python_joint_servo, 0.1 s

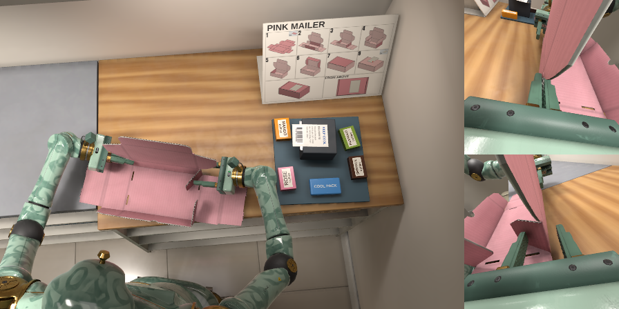R joints 42 32 -43 69 145 -81 111, 512 -111 896, 0 97 -26, 100 -1 -1, 50. L joints 38 21 -19 68 130 -100 127, 522 113 911, -1 -95 -30, -100 2 0, 2. Torso joints 342. Base. Camera 132 -261 2306, 31 4 -95, 14 -99 1
right.servo_j([0.728, 0.556, -0.742, 1.196, 2.538, -1.414, 1.939])
right.gripper.move(0.050)
left.servo_j([0.655, 0.362, -0.337, 1.194, 2.270, -1.749, 2.210])
left.gripper.move(0.002)
torso.move(0.342)
base.move(0.000, 0.000, 0.000)

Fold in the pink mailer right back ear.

right.servo_j([0.745, 0.652, -0.751, 1.228, 2.540, -1.466, 1.982])
right.gripper.move(0.047)
left.servo_j([0.653, 0.361, -0.334, 1.193, 2.271, -1.750, 2.204])
left.gripper.move(0.000)
